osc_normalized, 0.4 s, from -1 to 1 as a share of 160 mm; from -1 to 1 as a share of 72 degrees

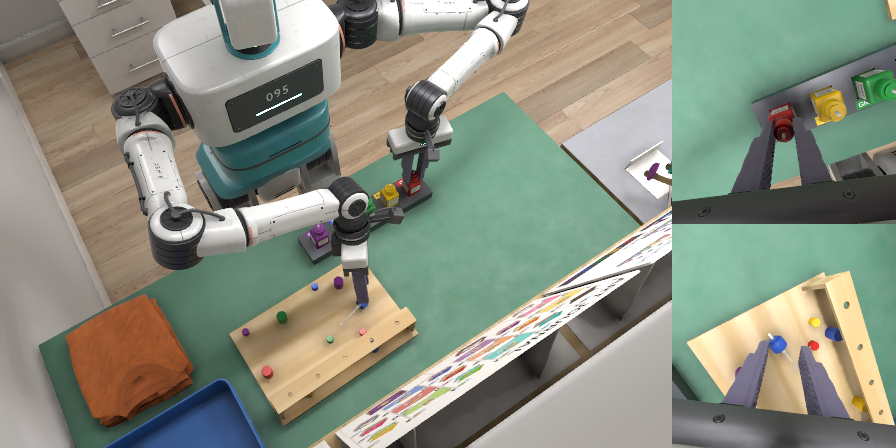R 477 -10 80, 31 -6 -95, 81 -50 30, 38. L 302 237 91, 0 0 -100, -22 -97 0, 23. Base. Camera 836 -251 1178, -42 22 -88, 51 86 -3

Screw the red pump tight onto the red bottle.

[0.029, 0.047, -0.053, -0.224, 0.237, 0.456, 0.40, 0.001, -0.001, -0.007, 0.002, -0.001, -0.621, 0.99, 0.000, 0.000, 0.000]
